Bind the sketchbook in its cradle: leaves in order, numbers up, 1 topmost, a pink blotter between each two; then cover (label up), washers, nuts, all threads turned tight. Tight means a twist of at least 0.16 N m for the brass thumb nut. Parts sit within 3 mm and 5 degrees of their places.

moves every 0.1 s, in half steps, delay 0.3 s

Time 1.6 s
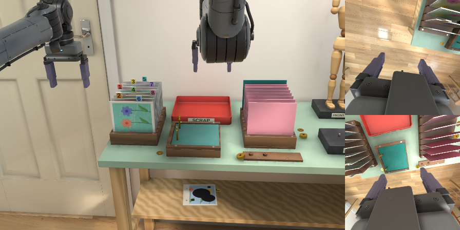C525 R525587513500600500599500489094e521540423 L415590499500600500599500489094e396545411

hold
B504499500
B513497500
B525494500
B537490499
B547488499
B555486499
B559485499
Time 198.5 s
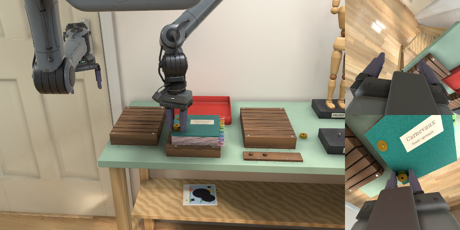C525 R496632502500600500594500466034e545514533 L409617561500600500592500539094e415572472

R500500500
hold
hold
hold
R500500500502500500485
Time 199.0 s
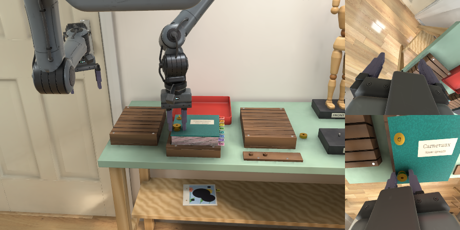C525 R496632502500600500600500501034e541511534 L409617561500600500592500539094e415572472

hold
hold
hold
hold
hold
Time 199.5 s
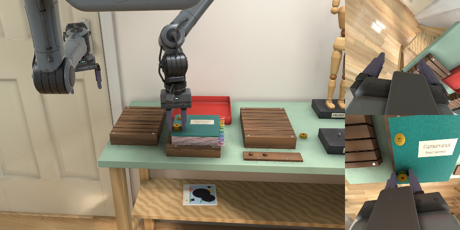C525 R496632503500600501600500500034e541511534 L409617561500600500592500539094e415572472

R500500500500520500500
R500500500500566500492
R500500500500602500500e550544484
R500500500500616500500e567562472
R500500500500618500500
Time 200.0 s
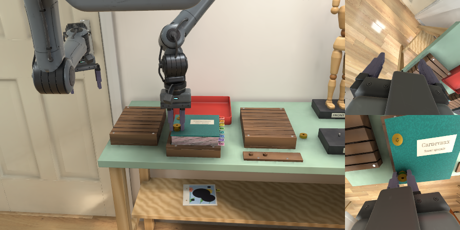C525 R496632503500600501599500488025e541511534 L409617561500600500592500539094e415572472

R500500500500618500500
R500500500500618500500
R500500500500618500500
R500500500502618500500
R500500500502618500500
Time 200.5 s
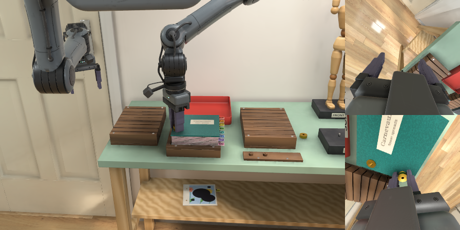C525 R496632503501600500534500406025e555525527 L409617561500600500592500539094e415572472

R500500500502618500500e519528477
R500500500502618500500
R500500500502618500500
R500500500502618500500
R500500500500618500500e513528474
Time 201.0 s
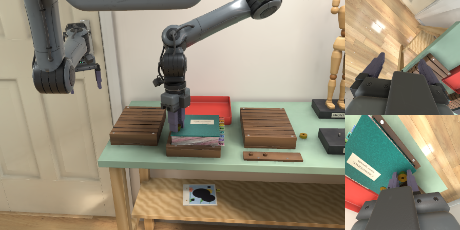C525 R496632502501600500430500428025e562534520 L409617561500600500592500539094e415572472

R500500500500618500500e508518483
R500500500502618500500e502502498
R500500500502618500500e500500498
R500500500500618500500e500500500
R500500500500618500500e499496504
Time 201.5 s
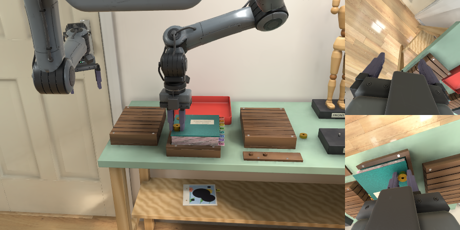C525 R496632502501600500405501532025e566542513 L409617561500600500592500539094e415572472

R500500500502618500500e500502500
R500500500502618500500e502502500
R500500500500618500500e502502498
R500500500500618500500e502502498
R500500500502620500500e500496504
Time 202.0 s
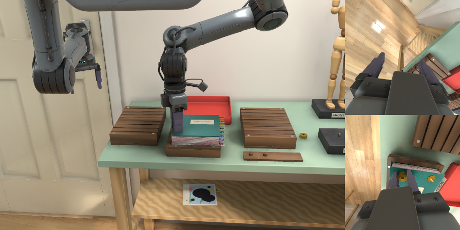C525 R496632502501600500487500599025e565542513 L409617561500600500592500539094e415572472

R500500500502620500500e501504496
R500500500502618500500
R500500500502618500500
R500500500500600500510e507522475
R500500500500554500509
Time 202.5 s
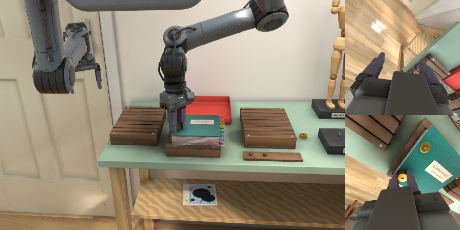C525 R496632502501600500584500554025e566542512 L409617562500600500592500539094e415572472

hold
R500500500500502500500
R500500500500482500500
R500500500500436500500
R498500500500396500500e491468537
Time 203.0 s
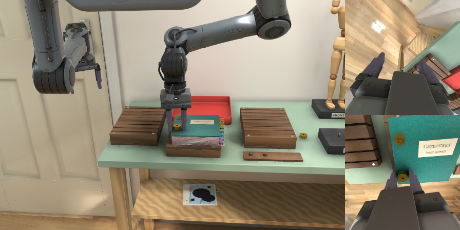C525 R496632503501600500600499500035e567547507 L409617561500600500592500539094e415572472

R500498502500382500500e483448555
R502498502500382500500
R500500500498382500500e482460536
R500502496498382498500
R500500500500382500500e485474524
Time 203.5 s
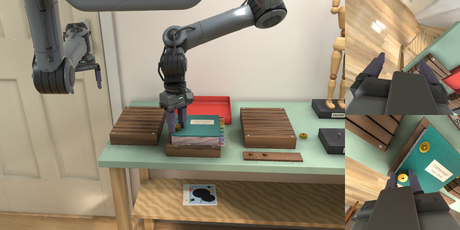C525 R495632503500600501571499570034e565540514 L409617562500600500592500539094e415572472

R500498500498382500500
R502498500498382500500
R498500502500382500500e473462528
R498500500500382500500
R500500500500382500500
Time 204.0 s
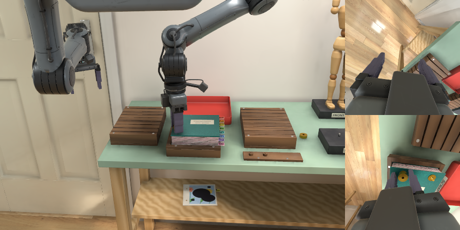C525 R496632502501600500468500595034e560532522 L409617561500600500592500539094e415572472

R502500500500382500500e465458525
R500500500498384500500
R498500500498384500500e469472514
R500500500500382500500e491490505
R502498498500382500500e504502500
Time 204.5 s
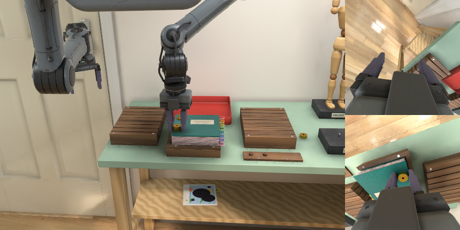C525 R496632502501600500401500512034e552521529 L409617561500600500592500539094e415572472

R502500500500382500500e504504498
R498500500500382500500e496496502
R498500500500382500500e496496502
R500500500498380500500e500502498
R502500500498380498500e504504498
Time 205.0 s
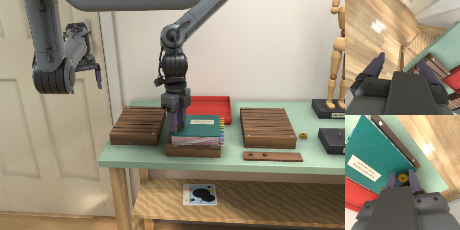C525 R496632502501600500445501416034e549518531 L409617561500600500592500539094e415572472

R500500502500382500500e504504498
R498500500500382500500e496496502
R500500500500382500500
R500500500498382500500
R500500500498382500500
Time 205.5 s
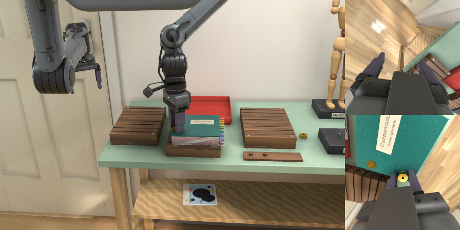C525 R496632503501600500552500415034e548518531 L409617561500600500592500539094e415572472

R500500500500400500500
R500498500500448500500
R502498500500486500500
hold
hold
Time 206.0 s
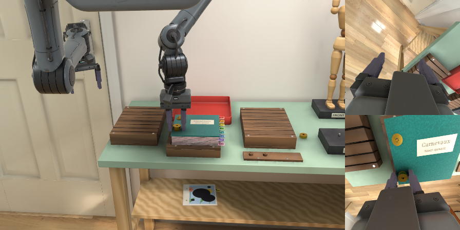C525 R496632503501600500600499498034e539509534 L409617561500600500592500539094e415572472

R498500500500500500485
hold
hold
hold
hold
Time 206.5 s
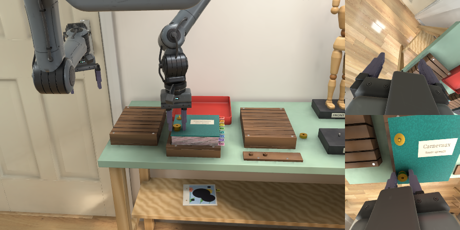C525 R496632503500600500600500500034e538509534 L409617561500600500592500539094e415572472

hold
R500500500500518500500
R500500500500564500492
R500500500500604500500e564556482
R498500500500616500500e590584465
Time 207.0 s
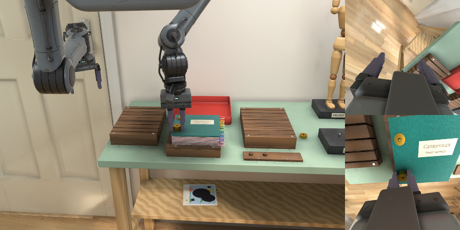C525 R496632503500600500600500499025e538509534 L409617561500600500592500539094e415572472

R500500500500618500500
R502502500500618500500
R500500500502618500500
R500500500502618500500
R500502500502618500500
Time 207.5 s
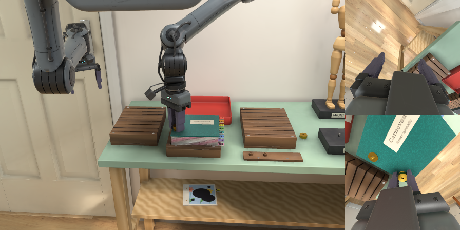C525 R495632502501600500554499416025e553523528 L409617561500600500592500539094e415572472

R500502500502618500500
R500502500502618502500e519528475
R500500500502618502500
R500500500500618500500
R500502500500618500500
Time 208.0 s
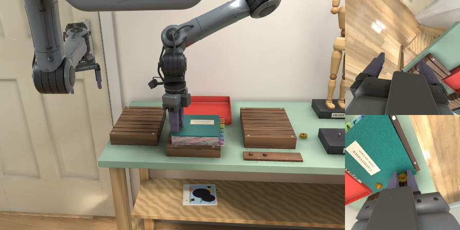C525 R496632502501600500448500415025e561534520 L409617561500600500592500539094e415572472

R500502500502618500500
R500502500500618500500e503512490
R500502500500618500500e500502498
R500500500500618500500e500500500
R502500500500618500500e500502498
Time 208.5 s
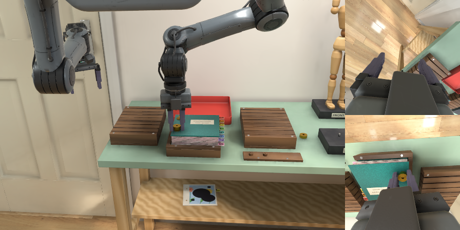C525 R495632502500600500401500510025e566542512 L409617561500600500592500539094e415572472

R502500500500618500500e498498502
R502500500502618500500e498498502
R502502500502618500500e498500500
R502502500500618500500e500500500
R502500500500618500500e501504496
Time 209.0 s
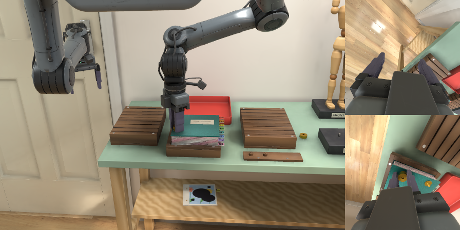C525 R495632502500600500466500594025e566542512 L409617561500600500592500539094e415572472

R502500500500618500500e500502498
R500500500500618500500e501506492
R500500500500618500500
R500500500502618500500
R502500500502600500510e505522475
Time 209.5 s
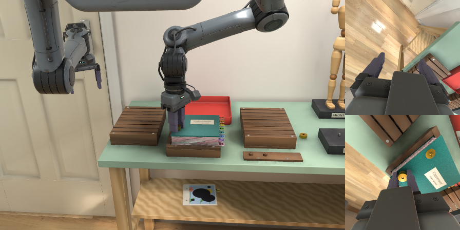C525 R495632502500600500569500572025e566543512 L409617561500600500592500539094e415572472

R500500500500554500509
R500500500500516500500
hold
hold
hold
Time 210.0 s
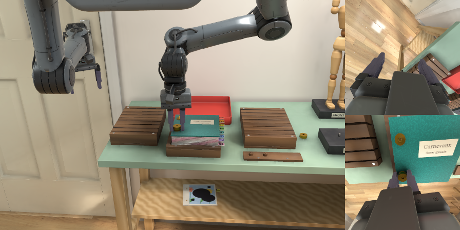C525 R496632502500600500600500500026e567548506 L409617561500600500592500539094e415572472

R500500502500482500500
R500500500500436500500e495482523
R498500500500398500500e486458548
R500500500498384500500e482450553
R502500502498382500500
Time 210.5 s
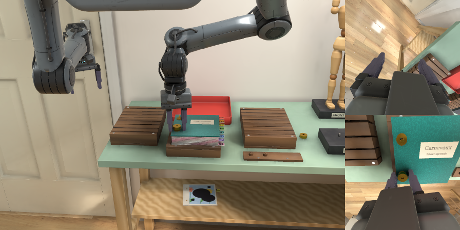C525 R496632502500600500599499512034e567547506 L409617561500600500592500539094e415572472

R502500500500382500500
R500500498500382500500
R498500500500382500500
R500500502500382498500
R502500500500382498500
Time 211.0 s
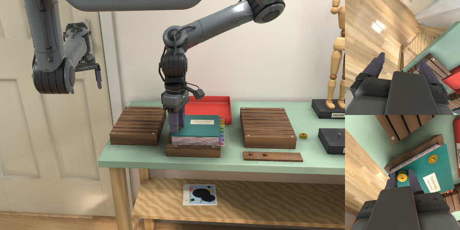C525 R496632502500600500535500594034e564537517 L409617561500600500592500539094e415572472

R500500498498382500500
R500498498498380500500e471460528
R500498500500382500500
R498500502500382500500
R500500500498382500500e461458523
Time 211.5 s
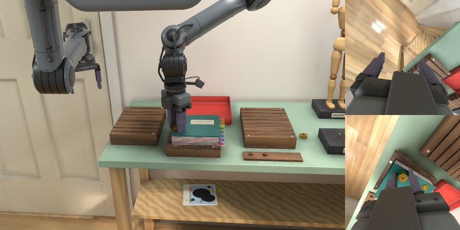C525 R496632502501600500430500572034e558529524 L409617561500600500592500539094e415572472

R500500500498382500500e466464518
R500500500500382500500e487486508
R500500498500382500500e504504500
R502500498500382500500e502502500
R500500500500382500500e500498500
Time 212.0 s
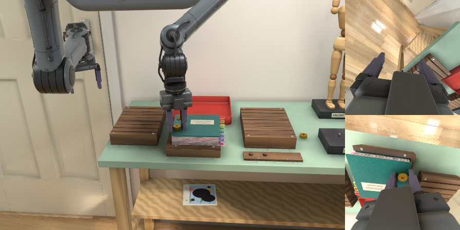C525 R495632503501600500405500468034e548518531 L409617562500600500592500539094e415572472

R498500502500382500500e500500500
R500500500498382500500e502500500
R500500500498382500500e498496502
R500500500500382500500e496498500
R500500500500382500500e500500500
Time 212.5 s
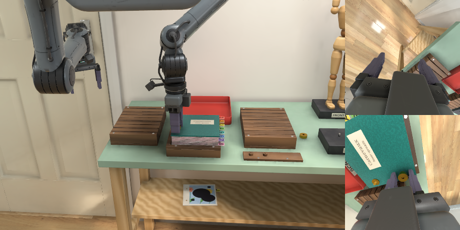C525 R496632503500600500488500401034e548518531 L409617561500600500592500539094e415572472

R500500500500382500500
R500500502500382500500
R498498502500382500500
R500500500500400500500
R502500498500446498500
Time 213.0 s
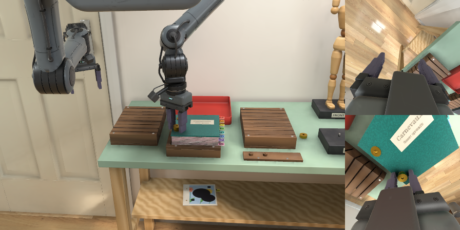C525 R496632502500600500584500446034e546516532 L409617561500600500592500539094e415572472

hold
R500500500
hold
R500500500500500500485
hold
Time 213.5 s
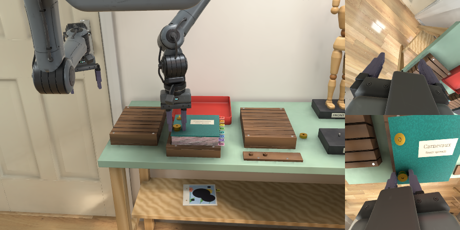C525 R496632502501600500600499500034e537509534 L409617561500600500592500539094e415572472

hold
hold
hold
hold
R500500500500518500492
R500500500500562502500
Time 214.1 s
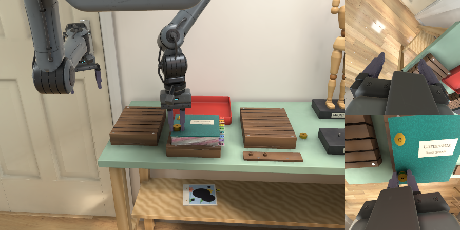C525 R496632502501600500600499500025e537509534 L409617561500600500592500539094e415572472

R500500500500600502500e566554482
R498500500500612500500e590584465
R500500500500614500500
R502500500500614502500e550552468
R500500500502614500500
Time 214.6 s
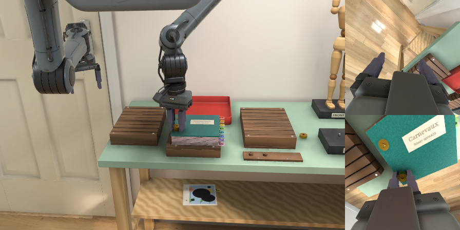C525 R496632502501600500586499450025e545515532 L409617562500600500592500539094e415572472

R500500500502612500500
R500500500502612502500
R500500502502614502500
R500500502500614500500e515524478
R500500502500614500500
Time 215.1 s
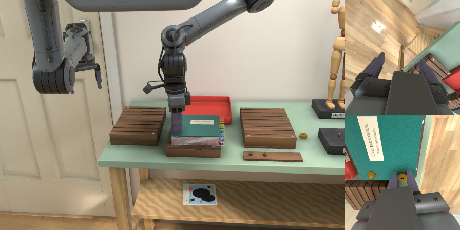C525 R496632502501600500497500400025e559530524 L409617561500600500592500539094e415572472

R500500502502614500500
R500500500502614500500
R500500500500614500500
R502500500500614500500e503510490
R502500500500612500500e498498502
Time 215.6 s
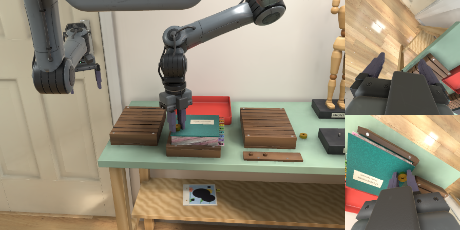C525 R495632502500600500410500456025e564538516 L409617561500600500592500539094e415572472

R500500500500614500500e497496504
R500500500502614500500e498502498
R502500500500614500500e498500500
R502500500500614500500e500500500
R502500500500614500500e500502498
